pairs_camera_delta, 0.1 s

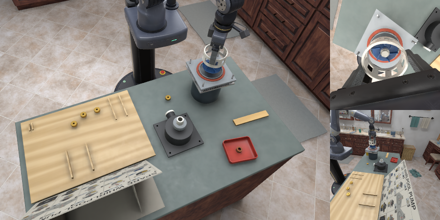R 200 -227 967, -4 55 83, -35 77 -53, 93. Base. Camera 1782, 3 -55 -83

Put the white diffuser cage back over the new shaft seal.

position x=-1 y=+11 z=+17 grip=-5 | base forward=+0 left=+0 turn_left=+0.0
